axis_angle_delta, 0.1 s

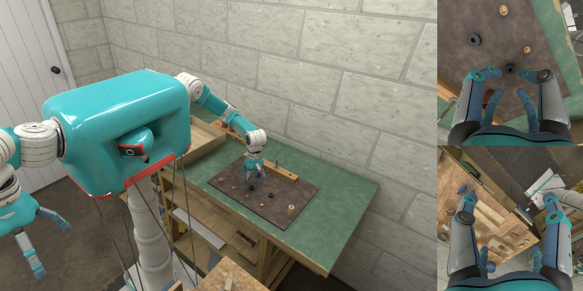R 298 -379 454, 1 -9 -100, 2 100 -9, 126, tips 0 -73 123, 72 0 123, 0 72 123, -72 0 123. L 282 415 83, 0 0 -100, 15 -99 0, 40, tips 0 27 123, 27 0 123, 0 -27 123, -27 0 123. Base. Camera 775 -360 901, -55 61 -58, 75 66 -1

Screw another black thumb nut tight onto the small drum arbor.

right position: 0.0 0.0 0.0
left position: 0.0 0.0 -2.4; gripper: 4.1; thumb: 0.0 0.0 0.0; index: 0.0 0.0 0.0; middle: 0.0 0.0 0.0; ring: 0.0 0.0 -0.1
base: 0.0 0.0 0.0
